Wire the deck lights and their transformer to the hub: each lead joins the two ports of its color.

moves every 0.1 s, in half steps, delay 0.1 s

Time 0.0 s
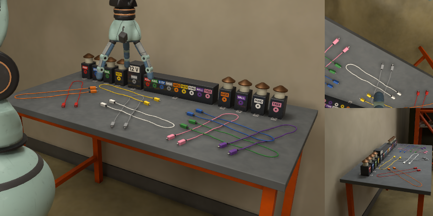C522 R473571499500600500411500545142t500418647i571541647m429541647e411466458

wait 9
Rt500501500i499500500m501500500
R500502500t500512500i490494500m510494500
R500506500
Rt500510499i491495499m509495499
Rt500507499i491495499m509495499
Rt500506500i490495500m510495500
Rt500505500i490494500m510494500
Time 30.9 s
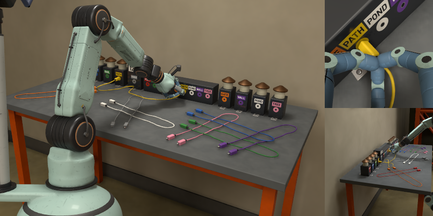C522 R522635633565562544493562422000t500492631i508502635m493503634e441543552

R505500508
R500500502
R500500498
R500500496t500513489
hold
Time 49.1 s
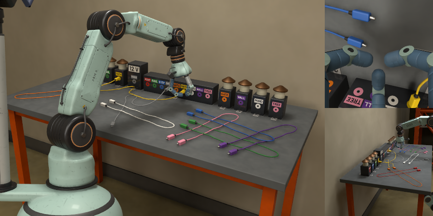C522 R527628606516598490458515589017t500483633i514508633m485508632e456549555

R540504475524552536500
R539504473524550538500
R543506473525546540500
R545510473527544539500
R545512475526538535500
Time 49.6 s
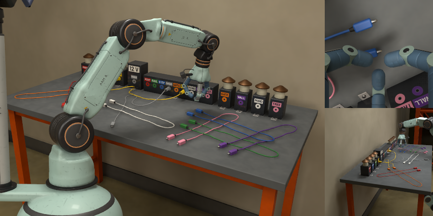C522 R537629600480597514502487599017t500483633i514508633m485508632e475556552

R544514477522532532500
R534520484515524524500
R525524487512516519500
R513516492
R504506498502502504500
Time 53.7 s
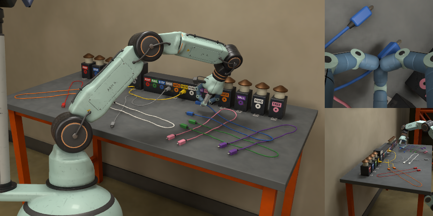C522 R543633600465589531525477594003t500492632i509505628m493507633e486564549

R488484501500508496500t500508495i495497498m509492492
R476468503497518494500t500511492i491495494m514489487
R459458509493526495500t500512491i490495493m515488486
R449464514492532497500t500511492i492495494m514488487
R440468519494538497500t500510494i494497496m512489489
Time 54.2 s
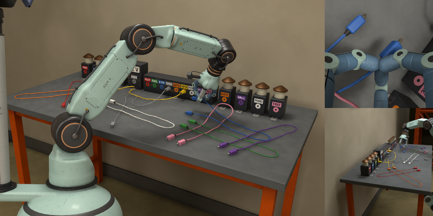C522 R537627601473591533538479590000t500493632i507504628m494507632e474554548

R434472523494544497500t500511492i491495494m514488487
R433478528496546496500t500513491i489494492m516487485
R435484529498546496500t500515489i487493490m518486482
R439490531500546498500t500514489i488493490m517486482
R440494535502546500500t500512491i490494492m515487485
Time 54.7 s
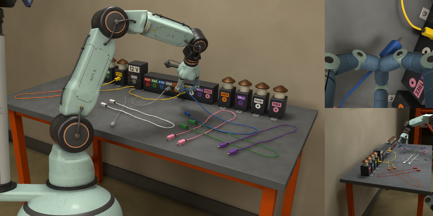C522 R520621608490592537571480568000t500494632i507504629m495508633e451542544

R442500539504546500500t500513490i489494491m516486484
R442504541506546501500t500512491i490494492m515487485
R444508542510544503500
R447514544513542505500
R449518548513540509500t500513490i489494491m516486484
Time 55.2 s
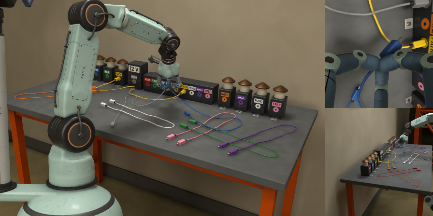C522 R505622618507590543592478531000t500494633i507504629m495508633e438538540

R454524554513540511500t500514489i487493489m518485482
R458530559513538511500t500513490i489494491m516486484
R463534563515534510500t500515488i487493489m518485481
R473536563513530511500t500516487i485492487m519484479
R485536560511524509500t500517486i484491486m520484478
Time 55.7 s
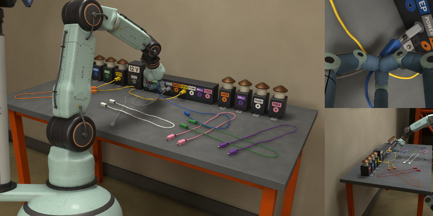C522 R494630634515585550599486495000t500494633i507504629m495507633e437539543

R498528551509516507500
R504520540506508503500
R504510522t500515488i486492488m519484480
R503502508t500512491i489494492m515486485
hold
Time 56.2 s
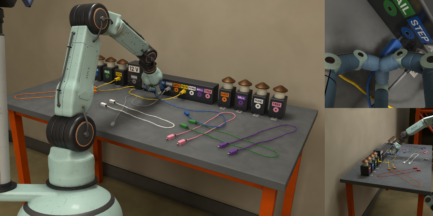C522 R493635644516583553598490485000t500494633i507504630m495508634e440542549

hold
R500500502502506500500t500513490i489494491
R500498504502512500500m516486484
R498498504502514498500
R499498506502514498500
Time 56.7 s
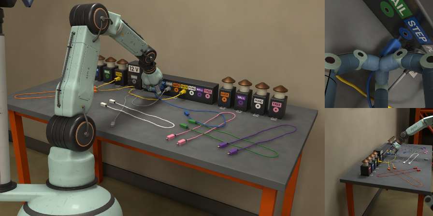C522 R494635645520583553597490479000t500494633i507504630m495507634e439542549

R501498506
R503500506
R505500508
R505500509
R507500511
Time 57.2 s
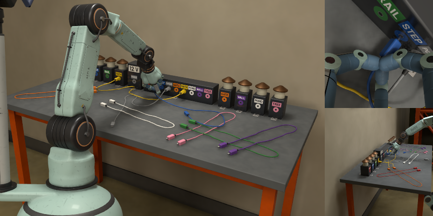C522 R494635646523582552596490474000t500494633i507504630m495507634e440542550

R510500513t500514489i487493489m518485482
R510500515t500516487i485492487m519484479
R510498517t500517486i484491485m521483477
R510500519
R510500515
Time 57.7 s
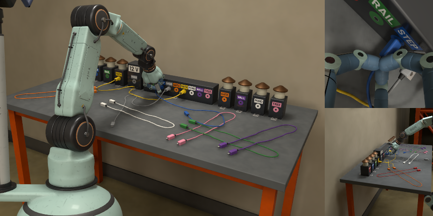C522 R495635648522583552596490474000t500494633i507504630m495507634e441543552

R510500517
R508500515
R505500509
R502500504
R500500500
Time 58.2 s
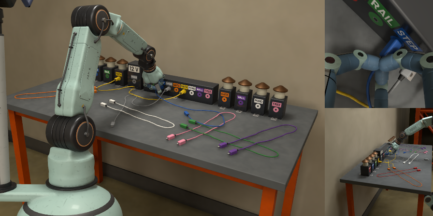C522 R495635648523582552596490474000t500494633i507504630m495507634e441543552

R500500498
hold
Rt500514489i487493489m517485482
Rt500513490i489494491m516486484
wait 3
Rt500511491i490495492m514488486
Rt500503495i497498497m506493492
Rt500493499i504503501m495499497
Rt500490500i507504503m491502499
R498498498t500490501m490502500
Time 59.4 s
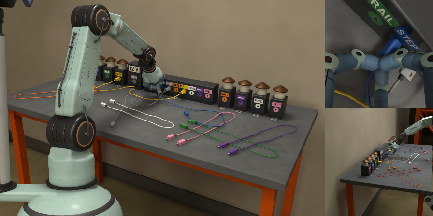C522 R495635648523582552596490474006t500488632i510505630m492507631e441543551

Rt500495500i505503502m491502501
Ri504503502
Rm499500500
Rm501499500
Rm502499500
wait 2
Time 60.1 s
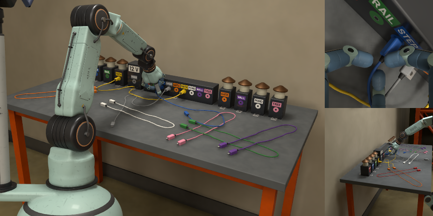C522 R495635648523582552596490474017t500483632i514508632m485508633e440543551

R501484488502502500500
R501468470502504500500
R506460447498506502500i500499500
R514464432492506505500
R525470417487508510500i499499499
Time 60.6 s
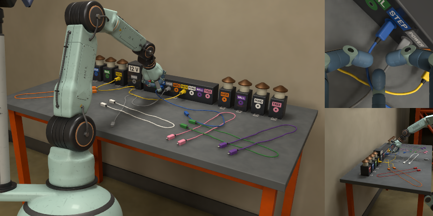C522 R496627637523583550595491471018t500483632i516509633m486508632e436539543

R532476406484510516500
R537480403482512520500
R541482403483514524500
R545486402481512528500
R546490404481512530500
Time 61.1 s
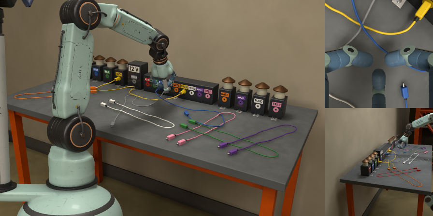C522 R506622611511593536592504462017t500483632i515508632m486508632e436537538

R548492406483512532500
R548490404488512534500
R548492404490512535500
R548494406494514537500
R550496406496514537500
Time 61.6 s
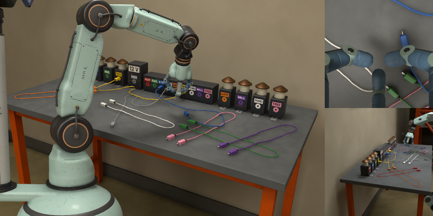C522 R518620586484595527582528450017t500483632i515508632m486508632e450540539

R548496406500514534500
R544496412501512528500
R536498424500512520500
R527498439502510514500
R521498455501508508500
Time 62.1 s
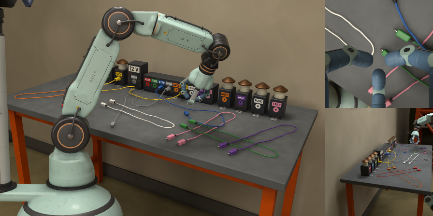C522 R528618565466589531567546442017t500483632i515508632m486508632e466544535

R511498477500506504500
hold
R500500500
hold
R500504500
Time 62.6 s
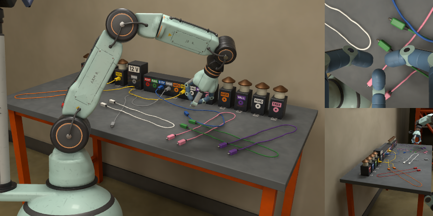C522 R530618562465588532565547441017t500483632i515508632m486508632e468545534

R496516496
R491532493
R487548491500498498500
R487556493
R487558495498498500500
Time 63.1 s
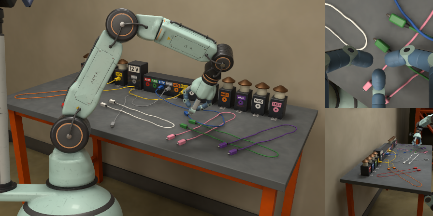C522 R527628560465588532566547441017t500483632i515508632m486508632e468545535

R490558497498498500500
R492552501
R494542503
R496534502
R498528500
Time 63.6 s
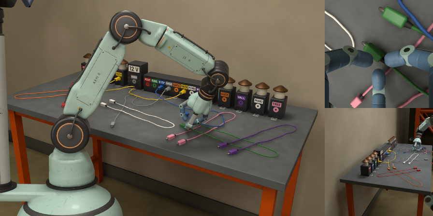C522 R525641560465588531566547442017t500483632i515508632m486508632e471547536

R500522500
R500516500
Rt500501501
Rt500504501i496499500m504498500
hold
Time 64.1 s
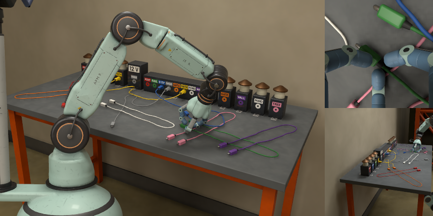C522 R525643560465589531567546442017t500483632i515507632m486507632e472547536

Ri496499500m505498500
Ri495498500m505498500
Ri495498500m501500500
R500512500t500499501i495498500
Ri495498499
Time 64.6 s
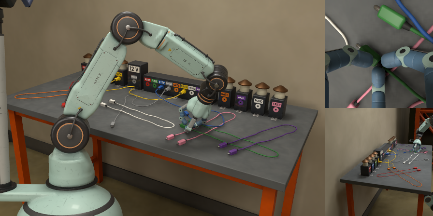C522 R525643560465588531567547442011t500483632i510505633m489506633e472547536

Ri495497499
Rt500499501i494498499
Ri494498499
Rt500501500i496499497m503500498
Rt500504499i493497494m507498496
Rt500507498i490496491m510496494
Ri489495492m510496494
R498504502
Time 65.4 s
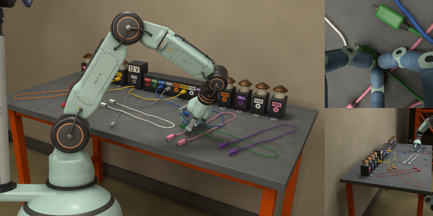C522 R526643560465589531567546442008t500485629i508503633m489504632e472547536

R498496502
R498488502m510496494
R498482500
R500476500t500502500i489497492m511497493
R500472500t500502500
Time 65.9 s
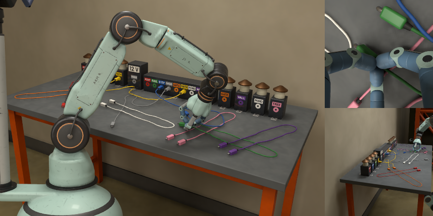C522 R525640560465589531566546441003t500488629i507501633m490502632e470546536

R500468500t500502500
R500468500t500502500m511497494
R500474500
Rt500502500i488497493
Ri487496492m511497493
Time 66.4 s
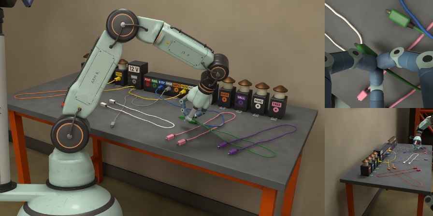C522 R525633560465589530566546441002t500489630i507501633m491502632e468545535

Rt500503499
R500500500t500502499i489497493m510498494
Rt500501500i490498494m509498495
hold
hold
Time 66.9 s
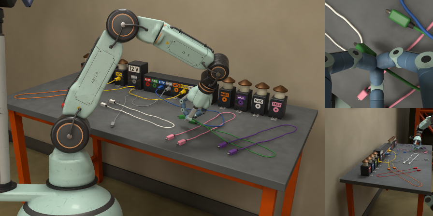C522 R525633560465589531566546441001t500489631i507500634m492502633e468545535

Ri492499495m507499496
hold
R500498498
R503490488499492494500t500501500i491498495
R507480475498482486500i490498494m508499495
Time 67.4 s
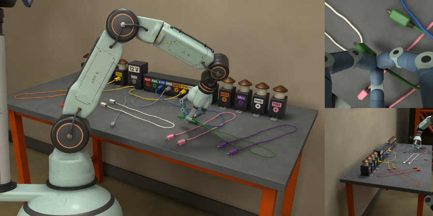C522 R526632559466589530569545443001t500489631i507500634m492502633e468545535

R512474464498472482500t500502499i489497493m509498494
R513472458496464480500t500501500i492499495m507499496
R517472456494456481500i491498495
R519476456492448481500t500502499i490498494m508498495
R521484455490444485500t500501500i491498495m508499496
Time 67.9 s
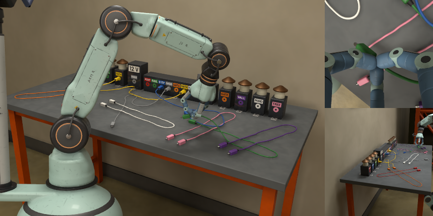C522 R530626548474595515591529471001t500489631i506500634m491502633e464542534

R523488457488442487500t500502499i490498494m509498495
R523496457489442491500t500503499i489497493m510498494
R523502457488442497500t500504498i488496492m511497493
R523512457486442504500i487496491m512496492
R522520459487442508500t500505497i486495490m513496491
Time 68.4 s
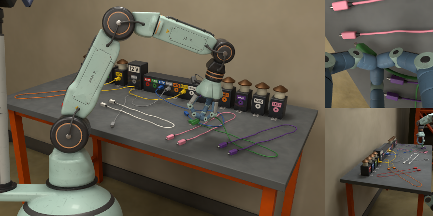C522 R536625535477597492595524521001t500489631i506500635m492502634e467544534

R514532462487442513500
R508542465488444517500
R503548472490452521500
R500550480492460521500
R496546484494476519500
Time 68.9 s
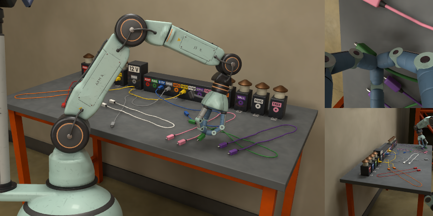C522 R538636526471591471569541559001t500490631i506500635m492502634e476550536

R494540487496488515500
R495530492t500503498i488497492m510497493
R498522498i489497492
Rt500501499i493499494m507499495
R500504500t500497501i501503497m500503498
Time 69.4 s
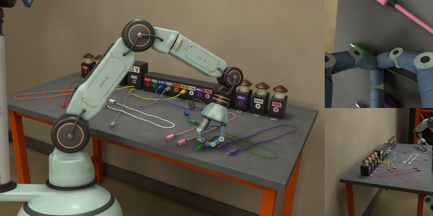C522 R538643524466588467563547562001t500490631i506501634m492502634e481553537

Rt500494502i507507498m495506499
R500500500500500500500t500494502i508507499m494506499
Rt500494501m493506500
Rt500497500m494504500
Rt500499500
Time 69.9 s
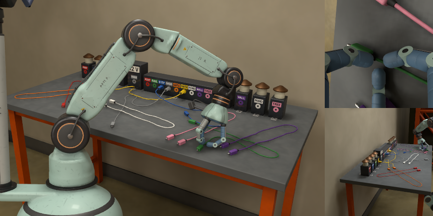C522 R537643524466588467563547562017t500482632i514508632m485508632e480553537

Rt500501500m497502501
hold
Rm500501501
hold
Rm501500500
R500498502m502500500
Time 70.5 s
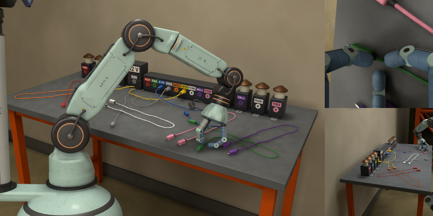C522 R537643524467588467563547561019t500483632i514508632m483510633e480553537

R503480506502500496500m502499500
R503458512503498490500
R488438519503500488500
R471434525501502490500
R451452528500502498500
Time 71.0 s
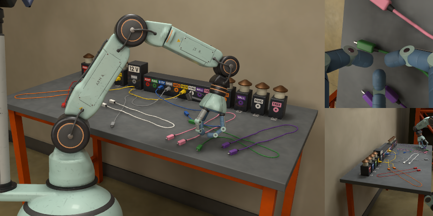C522 R535631528474591469567541562018t500483632i514508632m485509633e471547537

R436480525499500506500m500499500
R446508518499500512500
R465526512498500514500
R487524506
hold
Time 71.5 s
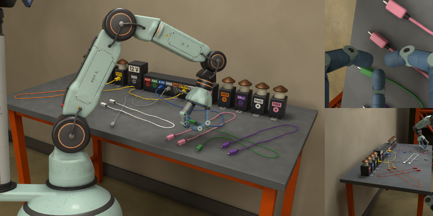C522 R524632532467588467563547561017t500483632i514508632m485508633e466545539

hold
hold
R494514497500502502500
R487528493
R487532493
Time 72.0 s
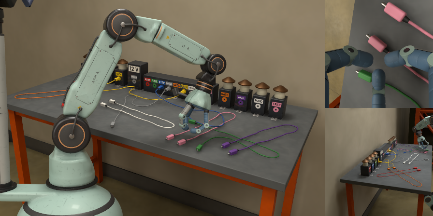C522 R522636532466588468564547561017t500483632i514508632m485508633e466545539

R491530495
R496532496
R498530498
R498522498
R500514500
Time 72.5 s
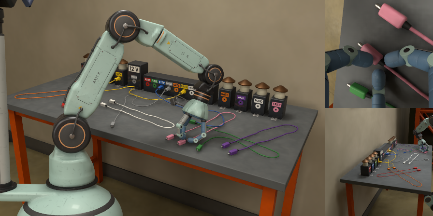C522 R521643531465588467564547561017t500483632i514508632m485508633e468546540

R500510500
Rt500503501i496498500m505498500
hold
Ri496498500m505498500
Ri496497500m505497500
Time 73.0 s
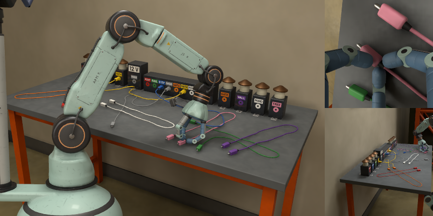C522 R521643531466588467564547561012t500483631i511506633m490506633e468547540

Ri496497500m500499500
Rt500498502i499500500m501499499
Rt500501500i496498497m505497496
Rt500504498i493496494m508496494
Rt500506498i491495493m510495493
hold
R500502500
